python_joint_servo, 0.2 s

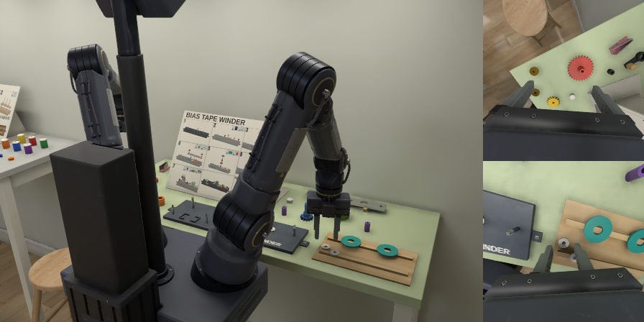R joints 11 7 -8 128 -28 41 -19, 309 -321 48, 0 0 -100, 35 -94 0, 40. L joints 1 13 -35 92 -10 66 29, 383 464 152, 1 0 -100, 87 -50 0, 110. Torso joints 493. Base. Camera -662 -608 663, 81 46 -37, 48 -87 -2
right.servo_j([0.195, 0.128, -0.147, 2.234, -0.483, 0.716, -0.338])
right.gripper.move(0.040)
left.servo_j([0.013, 0.232, -0.613, 1.604, -0.166, 1.145, 0.500])
left.gripper.move(0.110)
torso.move(0.493)
base.move(0.000, 0.000, 0.000)

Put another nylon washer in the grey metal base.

right.servo_j([0.211, 0.191, -0.164, 2.251, -0.513, 0.633, -0.320])
